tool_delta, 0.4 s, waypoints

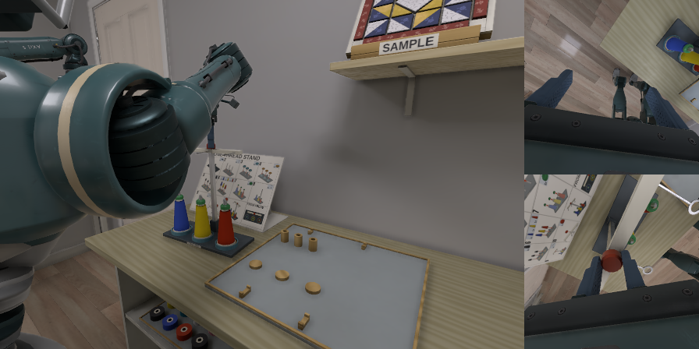R -174 85 863, -1 100 0, 18 0 -98, 30. L -581 -13 850, 0 100 0, 98 0 -20, 110. Base. Camera 1217, 0 22 98, 100 1 0

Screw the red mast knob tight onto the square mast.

R500500501500500602470 L500500500
